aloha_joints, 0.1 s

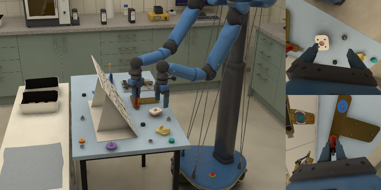R joints -21 40 53 0 -92 -79, 623 -7 73, 0 0 -100, -98 -18 0, 19. L joints -3 20 91 0 -112 3, 550 196 107, 0 0 -100, 0 100 0, 94. Torso joints 789. Base. Camera 1485 1910 1065, -39 -82 -42, -90 43 0
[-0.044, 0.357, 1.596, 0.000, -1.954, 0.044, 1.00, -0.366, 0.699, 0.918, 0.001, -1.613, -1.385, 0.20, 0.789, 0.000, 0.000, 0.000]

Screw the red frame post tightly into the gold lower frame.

[-0.045, 0.357, 1.597, -0.001, -1.954, 0.045, 1.00, -0.366, 0.697, 0.919, 0.000, -1.613, -0.880, 0.00, 0.789, 0.000, 0.000, 0.000]
